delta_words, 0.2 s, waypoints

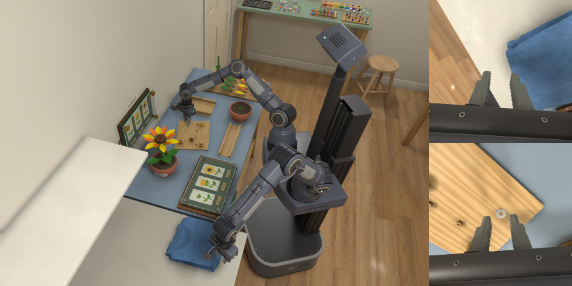R -134 1286 1417, 0 100 0, -68 0 73, 26. L 58 1204 542, -1 100 0, -68 0 73, 28. Base. Camera 1335, 2 72 69, 100 -2 0

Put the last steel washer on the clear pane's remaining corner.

R left 1 down 22 tipaway 0 L right 0 tipaway 0 B500500500
